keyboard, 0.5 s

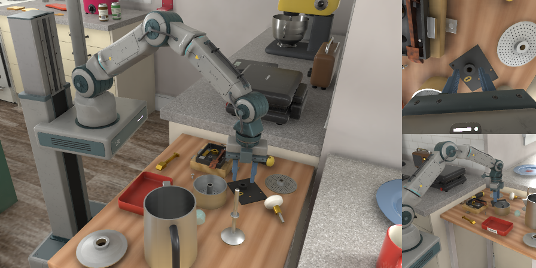R 140 612 838, -1 100 0, 99 1 -16, 40. Base. Camera 1493, 1 49 87, 100 -3 0

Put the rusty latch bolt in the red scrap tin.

> a30 r41 w51 e7
